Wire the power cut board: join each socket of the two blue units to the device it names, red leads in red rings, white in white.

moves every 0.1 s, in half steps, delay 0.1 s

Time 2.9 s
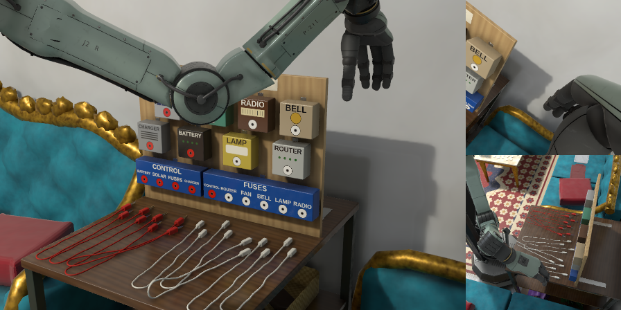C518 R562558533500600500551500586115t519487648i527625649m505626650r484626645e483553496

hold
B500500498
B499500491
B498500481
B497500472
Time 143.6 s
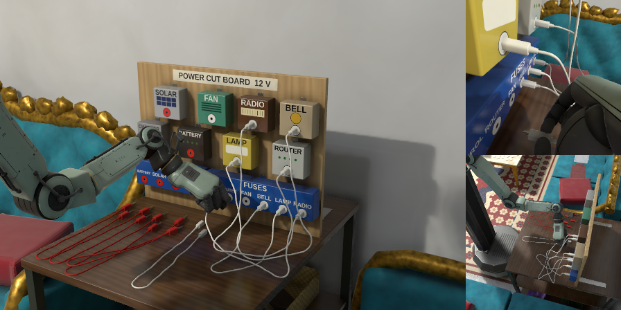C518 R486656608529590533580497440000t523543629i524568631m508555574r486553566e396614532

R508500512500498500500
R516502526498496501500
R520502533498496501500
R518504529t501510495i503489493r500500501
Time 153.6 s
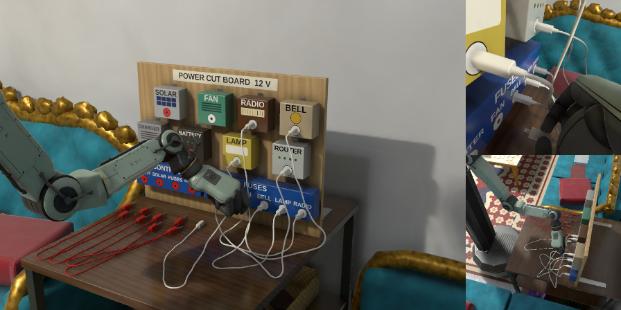C518 R498656601525591533584497446000t522544629i524569631m508554576r486551567e401614529

Rt502512494i503488493m500500498
Rt501510495i500489494m500500499
hold
R500500500m500500501r500500501
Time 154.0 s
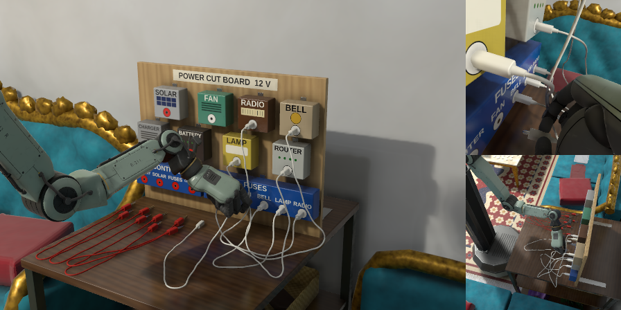C518 R498657601525591533584497446000t522544629i524569632m508554574r486552566e401614529

hold
R505500506
R514500520
R519502531
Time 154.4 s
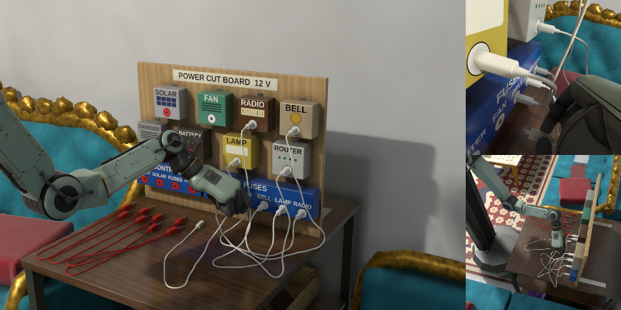C518 R499657603525591533584497446000t522544629i524569632m508554575r486552567e402613531

R520502533
R514500526
R509500515
R507500510
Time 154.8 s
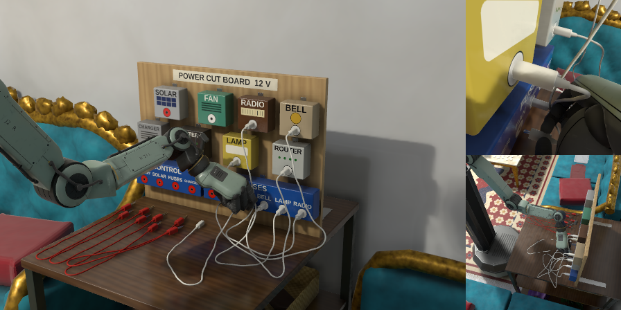C518 R503657608525591532584496446000t522544629i524569632m508554575r486552567e406608536

R504498509
R504498509
R505498511
R505498511t503513494i503487493
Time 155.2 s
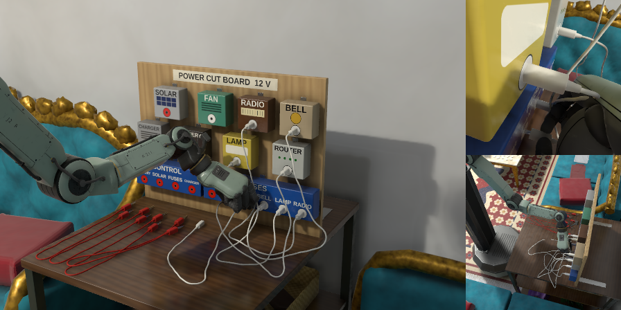C518 R504657610525591533584497446000t521544629i524569632m508554575r486552567e407607538

R505498511t503515492i503485491
Rt504517491i504483490
Rt504519490i503481488
Rt505521488i505479486
